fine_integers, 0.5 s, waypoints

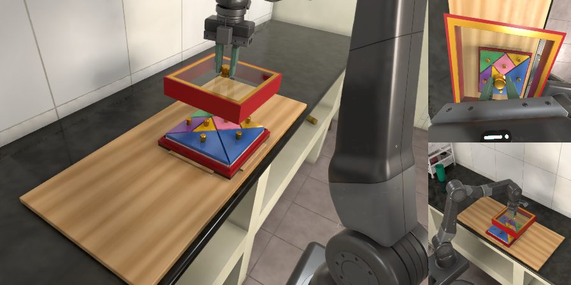R 519 -249 206, 0 0 -100, -97 -24 0, 25. Base. Camera 131 382 521, 43 -67 -60, -81 -58 6
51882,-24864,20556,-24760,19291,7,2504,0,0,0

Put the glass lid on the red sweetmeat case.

49709,-19433,13570,-24967,19077,94,0,3,19,1
